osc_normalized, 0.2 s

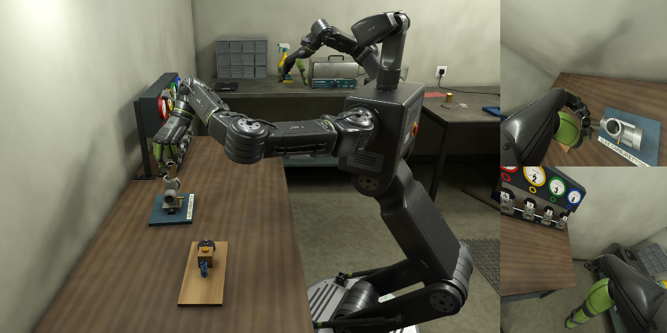R 438 -174 301, 0 0 -100, 100 0 0, 96, tips 15 -12 123, 21 106 124, 4 106 125, -13 107 122, -28 104 102. L 475 489 188, -1 0 -100, -2 -100 0, 21, tips 15 -26 124, 23 -61 125, 6 -63 126, -10 -43 56, -22 -42 51. Base. Camera -255 1115 631, 52 -73 -44, -82 -57 -1

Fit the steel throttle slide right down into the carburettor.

[-0.001, -0.004, 0.000, 0.000, 0.000, 0.000, -1.00, 0.000, 0.000, 0.000, 0.000, 0.000, 0.000, 0.000, 0.000, 0.000, 0.000, 0.000, 0.000, 0.000, 0.000, 0.000, 0.138, -0.089, -0.010, -0.001, 0.009, 0.122, 0.88, 0.000, 0.000, 0.000, 0.000, 0.000, 0.000, 0.000, 0.000, 0.000, 0.000, 0.000, 0.000, 0.000, 0.000, 0.000, 0.000, 0.000, 0.000]
